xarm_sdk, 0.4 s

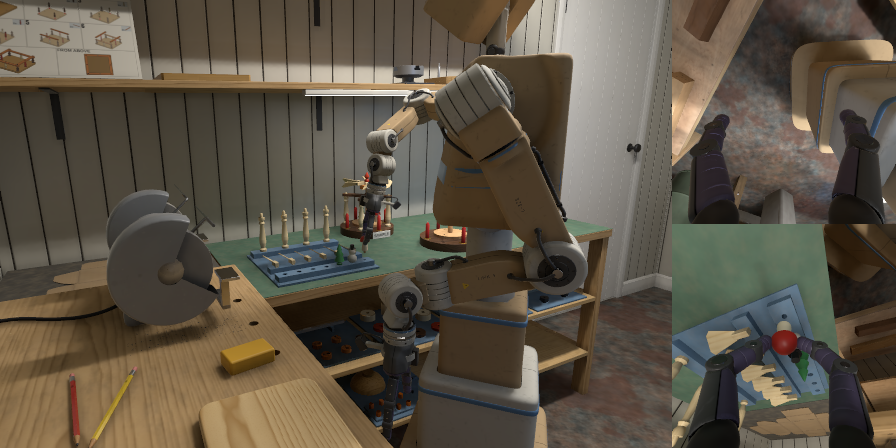R 388 -257 875, 19 9 -98, -43 90 0, 26, tips 0 -21 146, 0 21 146. L 130 290 705, 0 0 -100, 0 -100 0, 126, tips 0 75 146, 0 -74 147. Base. Camera -61 1033 1263, 38 -89 -24, -92 -39 -1
right.set_servo_cartesian([388.1, -256.6, 875.1, 179.8, 12.3, -154.6])
right.set_gripper_position(176)
right.move_thumb(0.0, -21.2, 145.8)
right.move_index(0.0, 21.4, 146.5)
left.set_servo_cartesian([129.9, 290.3, 704.5, -179.9, 0.1, 0.0])
left.set_gripper_position(850)
left.move_thumb(0.0, 74.6, 146.0)
left.move_index(0.0, -74.1, 146.5)
base.move(0.0, 0.0, 0.0)

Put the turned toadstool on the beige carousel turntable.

right.set_servo_cartesian([390.8, -258.2, 887.2, 179.8, 12.2, -154.6])
right.set_gripper_position(74)
right.move_thumb(0.0, -11.4, 142.7)
right.move_index(0.0, 8.1, 142.0)
left.set_servo_cartesian([130.0, 290.3, 704.5, -179.9, 0.1, 0.0])
